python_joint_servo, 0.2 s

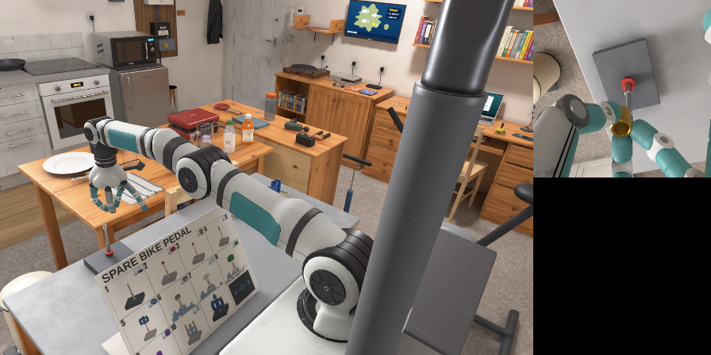R joints -2 73 25 0 81 -108, 821 24 1071, 2 0 -100, -34 94 -1, 14, tips 0 -14 147, 94 -31 143, 8 12 147, -9 13 147, -97 -31 142. Torso joints 810. Base. Camera -116 497 1721, 52 -71 -47, -78 -62 7
arm.servo_j([-0.027, 1.271, 0.443, 0.001, 1.408, -1.891])
arm.gripper.move(0.014)
arm.move_thumb(0.000, -0.014, 0.147)
arm.move_index(0.094, -0.031, 0.143)
arm.move_middle(0.008, 0.012, 0.147)
arm.move_ring(-0.009, 0.013, 0.147)
arm.move_little(-0.097, -0.031, 0.142)
torso.move(0.810)
base.move(0.000, 0.000, 0.000)

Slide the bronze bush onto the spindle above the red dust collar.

arm.servo_j([-0.025, 1.271, 0.443, 0.003, 1.409, -1.893])
arm.gripper.move(0.000)
arm.move_thumb(0.000, -0.009, 0.143)
arm.move_middle(0.005, 0.007, 0.144)
arm.move_ring(-0.006, 0.007, 0.144)
base.move(0.000, 0.024, 0.000)
